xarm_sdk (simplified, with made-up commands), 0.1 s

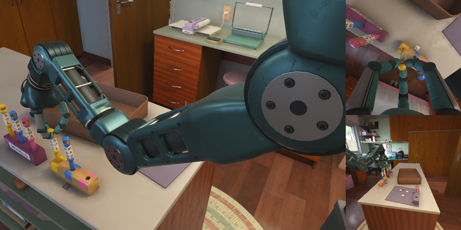R 609 -202 164, 0 0 -100, -99 17 0, 12, tips 0 -16 152, 11 6 151, -12 7 152. Base. Camera 158 244 614, 20 -80 -56, -96 -28 6
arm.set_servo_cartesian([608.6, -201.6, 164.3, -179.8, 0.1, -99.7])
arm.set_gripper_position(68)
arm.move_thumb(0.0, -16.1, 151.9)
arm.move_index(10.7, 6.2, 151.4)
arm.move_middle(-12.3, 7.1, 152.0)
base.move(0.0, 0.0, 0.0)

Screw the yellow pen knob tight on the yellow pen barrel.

arm.set_servo_cartesian([607.5, -201.7, 167.4, -179.8, 0.1, -99.7])
arm.set_gripper_position(0)
arm.move_thumb(0.0, -12.1, 150.8)
arm.move_index(6.7, 3.2, 149.4)
arm.move_middle(-8.3, 4.1, 150.0)
